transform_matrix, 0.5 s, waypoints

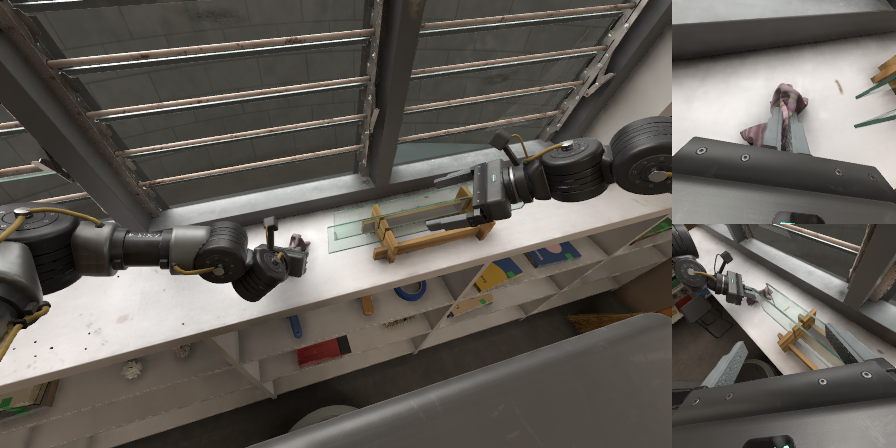R 437 -317 209, 45 65 -62, 82 -57 0, 110. L 531 -24 19, 64 -34 -69, -47 -88 0, 8. Base. Camera 123 -21 614, 61 -17 -78, -27 -96 0
right matrix: 0.349 0.822 0.451 0.437 0.507 -0.570 0.646 -0.317 0.788 0.003 -0.616 0.209; gripper: 0.110
left matrix: 0.606 -0.474 0.638 0.531 -0.331 -0.880 -0.340 -0.024 0.723 -0.005 -0.691 0.019; gripper: 0.008
base: 0.000 0.000 0.000

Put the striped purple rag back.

right matrix: 0.343 0.829 0.441 0.437 0.516 -0.559 0.650 -0.318 0.785 0.005 -0.619 0.209
left matrix: 0.577 -0.613 0.540 0.460 -0.453 -0.790 -0.413 -0.024 0.680 -0.006 -0.733 0.019; gripper: 0.005
